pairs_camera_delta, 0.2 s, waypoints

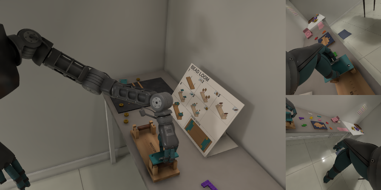R -369 226 676, -1 83 56, 85 30 -43, 96, tips 15 -12 123, 24 105 124, 6 106 125, -10 40 66. L 89 245 988, -3 82 58, -33 -55 76, 41, tips 14 -15 125, 24 -71 125, 6 -71 125, -10 -43 56. Base. Camera 866, 0 -83 -56

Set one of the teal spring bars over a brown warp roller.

R: position x=+0 y=+0 z=+0 thumb thumb_x=+0 thumb_y=+0 thumb_z=+0 index index_x=-1 index_y=+0 index_z=+0 middle middle_x=+0 middle_y=+0 middle_z=+0 ring ring_x=+0 ring_y=+0 ring_z=+0 | L: position x=+1 y=+0 z=+0 rotation rx=+0.2 ry=-0.1 rz=+0.2 grip=-15 thumb thumb_x=+2 thumb_y=-20 thumb_z=-4 index index_x=-1 index_y=+10 index_z=-2 middle middle_x=+0 middle_y=+9 middle_z=-2 ring ring_x=+0 ring_y=+0 ring_z=+0 | base forward=+0 left=+0 turn_left=+0.0
